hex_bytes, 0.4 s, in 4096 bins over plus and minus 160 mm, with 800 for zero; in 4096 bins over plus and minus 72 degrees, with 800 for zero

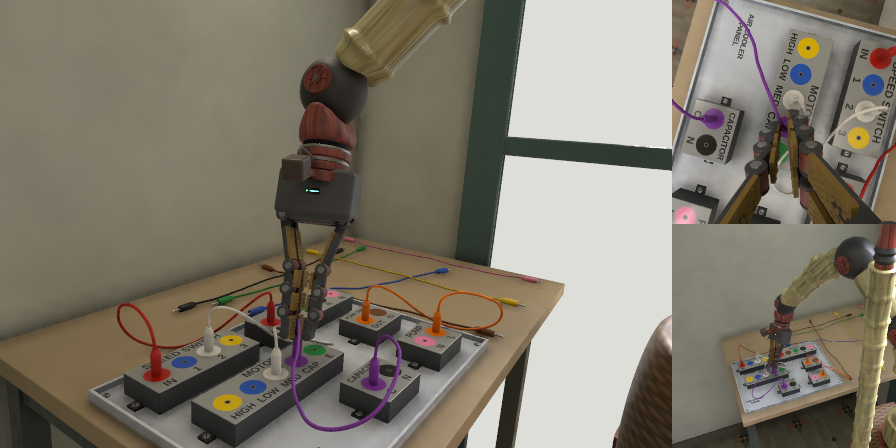R -27 237 525, -8 95 -30, -96 0 28, 7. Camera 316, 1 22 98, 100 -6 0

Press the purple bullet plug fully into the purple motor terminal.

7FA801802800800800FFF
